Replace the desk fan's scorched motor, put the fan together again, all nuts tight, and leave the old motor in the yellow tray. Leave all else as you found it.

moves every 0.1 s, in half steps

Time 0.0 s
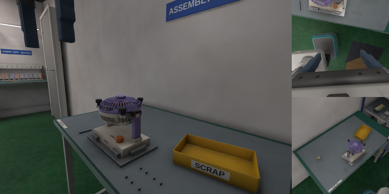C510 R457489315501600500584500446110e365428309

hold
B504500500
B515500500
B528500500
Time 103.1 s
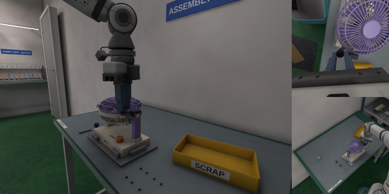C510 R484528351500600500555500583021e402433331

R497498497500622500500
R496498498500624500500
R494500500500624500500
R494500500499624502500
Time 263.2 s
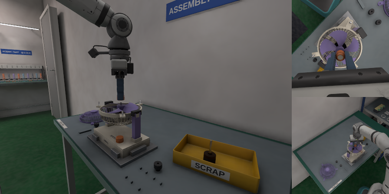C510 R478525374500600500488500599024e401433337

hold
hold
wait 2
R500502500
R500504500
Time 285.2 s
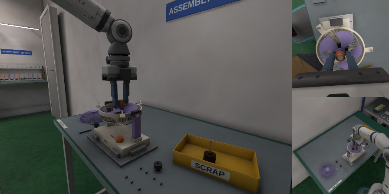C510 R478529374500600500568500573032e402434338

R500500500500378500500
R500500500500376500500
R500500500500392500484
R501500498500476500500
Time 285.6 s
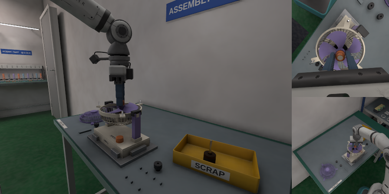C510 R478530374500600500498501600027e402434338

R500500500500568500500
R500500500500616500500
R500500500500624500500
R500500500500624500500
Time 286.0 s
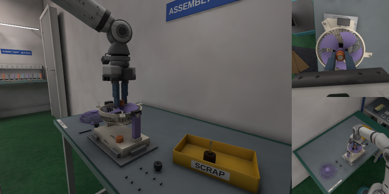C510 R478530374500600500570500572024e402434338

R500500500500624500500
R500500500498624499500
R500500500498624499500
R500500500500624500500
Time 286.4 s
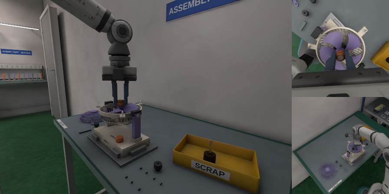C510 R478530374500600500600500490024e402434338

R500500500500626500500
R500500500498626499500
R500500500498624499500
R500500500498624499500
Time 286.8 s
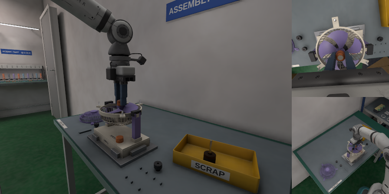C510 R478530374499600501554501416024e402434338

R500500500498624499500
R500500500498624499500
R500500500498616499500
R498498499498574499500
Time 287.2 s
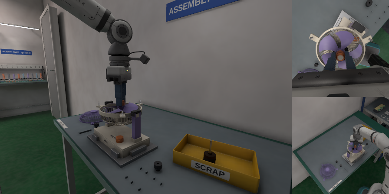C510 R478530374500600501473501404024e402434338

R498498499498530499500
hold
hold
R499498502497526501500
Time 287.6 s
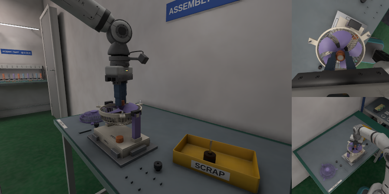C510 R478530374500600501466501406024e402434338

R499498502497552501500
R497498501498564499500
R498500499498566499500
R497498501499566502500
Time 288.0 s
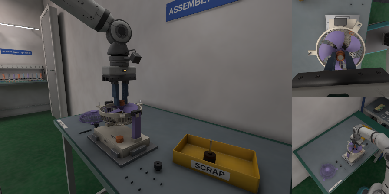C510 R478530374501600501428501431024e401434338

R499498502499566502500
R499498502499566502500
R499498502499568502500
R499498502499568502500
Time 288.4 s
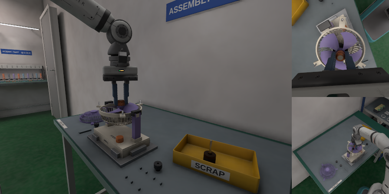C510 R478530374501600500404501472024e402434338

R497498501500564500500
R500498500500550500500
R500500500500484500500
hold
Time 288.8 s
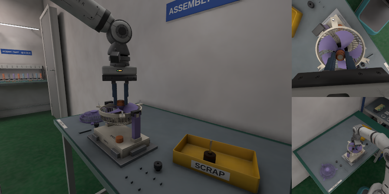C510 R478530374500600500402500482025e402434338

hold
hold
hold
R500500500500524500500
R500500500500548500500
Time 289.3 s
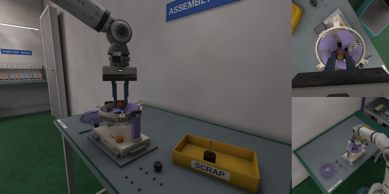C510 R478530374500600500401500487025e402434338

R500500500499540502500
hold
R500500500500506500500
hold
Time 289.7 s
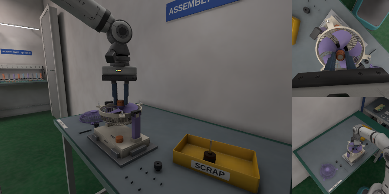C510 R478530374500600500400500503025e402434338

hold
R500500500500504500510
R500500500500504500508
hold
hold
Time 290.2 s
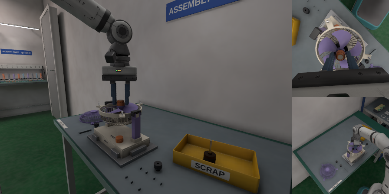C510 R478530374500600500400500504033e402434338

hold
hold
R500472500
R500442500500498500500
R499416502500484500500
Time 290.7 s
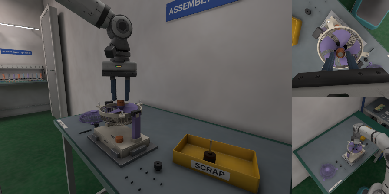C510 R478524374500600500400500504033e400433337

R494402508500468500500
R481394529500450500500
R463396552500436500515
R444420576499430502500
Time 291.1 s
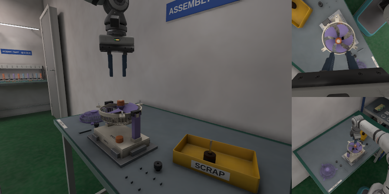C510 R474503380500600500404500471033e394431336

R432448595499428502500
R424478605500428500500
R421498608500428500500
R421512608502428501500
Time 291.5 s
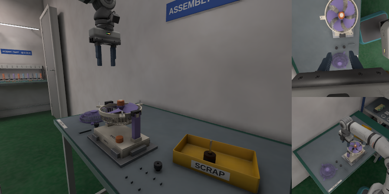C510 R459496400501600499432500427048e389431340

R422526608501428503500
R424542605501428503500
R428558600500428500500
R435578588502428501500
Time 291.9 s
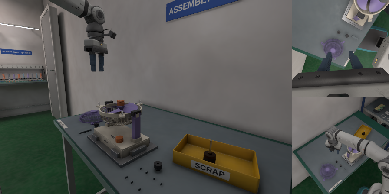C510 R443504422500600499478499403048e389433349

R444596576502428501500
R455610561501430503500
R465620548499430502500
R476626531502430501500
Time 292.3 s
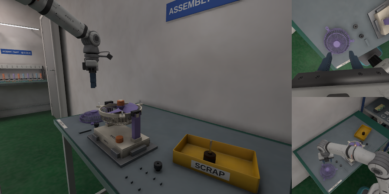C510 R433526436500600499529499404048e391437360

R483624519502432501500
R492602508502444501500
R496574505500460500500
R497538501500478500500
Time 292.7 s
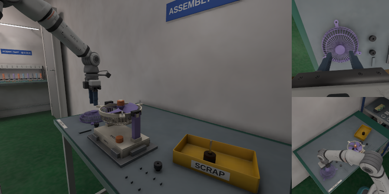C510 R431547439500600500565500424048e394442369

R498512499
hold
hold
R500512500
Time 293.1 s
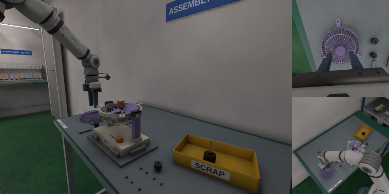C510 R431549439500600500567500426048e394442369

R501526498
R501534498
R501530498
R500520500
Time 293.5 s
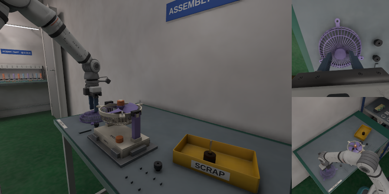C510 R431555438500600500567500426048e396444372

R500512500502498501481
hold
R500500500500500500500
R500498500
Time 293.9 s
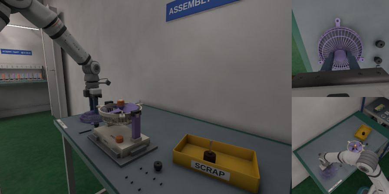C510 R431557438500600500568500427036e396444372

hold
hold
R500500500500500500494
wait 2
R500468500
R501434498
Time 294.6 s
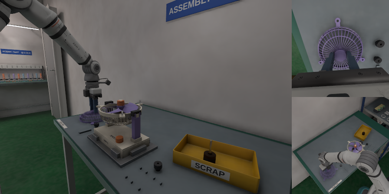C510 R431555439500600500568500426035e396444371

R504396495
R508374490
R513362484
R519362475
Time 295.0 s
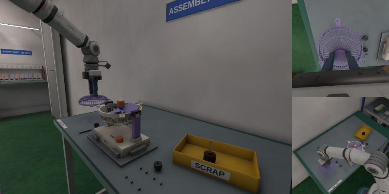C510 R433530436500600500568500426035e391437361

R527368466500502500500
R534374454
R545384439
R555396425
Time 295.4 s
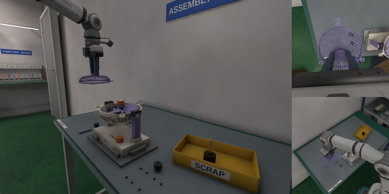C510 R440503427500600501567501426035e389433351

R565414412
R573432403
R578454396
R582472391
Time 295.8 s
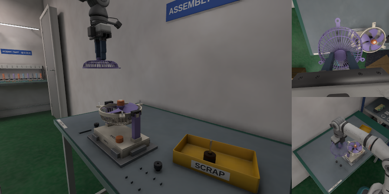C510 R454488407500600501567501426035e389431342

R584490387
R584510387
R576542395
R567572407
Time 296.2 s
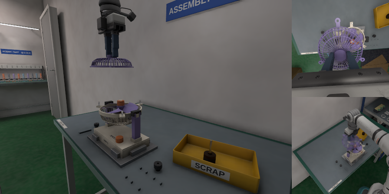C510 R471490384500600501567501426035e392431336

R550604432
R533620457
R515610480
R503582493
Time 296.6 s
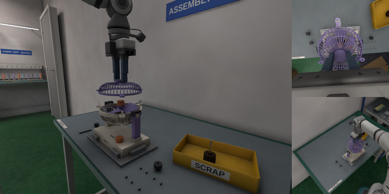C510 R479512374500600500567500426035e397432336

R498544499
hold
R500500500
hold
